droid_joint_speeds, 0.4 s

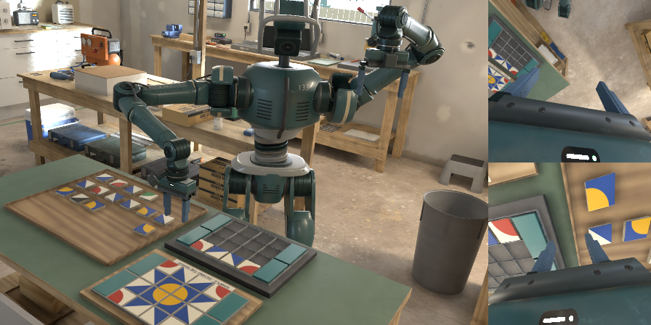R joints 90 70 -108 111 -97 73 78, 403 -333 62, 1 0 -100, -58 -81 -1, 57. L joints 157 47 -119 99 -45 106 -132, 349 242 458, 1 0 -100, 0 100 0, 110. Torso joints 426. Base. Camera 1681 -238 750, -93 7 -37, 5 100 7

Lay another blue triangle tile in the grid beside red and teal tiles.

[-0.09, 0.44, -0.05, 0.23, -0.14, -0.07, -0.23, 0.48, 0.00, 0.00, 0.00, 0.00, 0.00, 0.00, 0.00, 0.00, 0.000, 0.000, 0.000, 0.000]
